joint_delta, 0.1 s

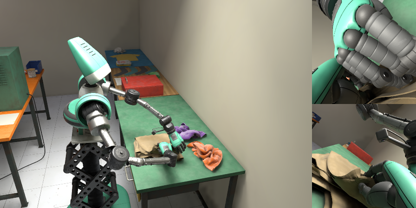R joints 32 57 -47 80 143 -72 -103, 421 -196 876, -1 63 -78, 1 78 63, 0, tips 22 58 118, 21 74 125, 6 48 126, -13 56 122, -28 59 109. L joints 76 -11 -91 51 65 -44 -28, 541 -216 875, 42 14 -90, -6 99 13, 3, tips 16 -38 123, 21 -55 126, 5 -56 125, -13 -57 122, -29 -58 110. Torso joints 298. Base. Camera 71 -1448 1841, 22 87 -43, 97 -24 1

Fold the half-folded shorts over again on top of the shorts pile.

R502504496509487510508500t497516490i499489498m499489494r500500500l500501500 L498492502487504502491523t498512501i500488499m499489499r500492500l500492500 B500500500
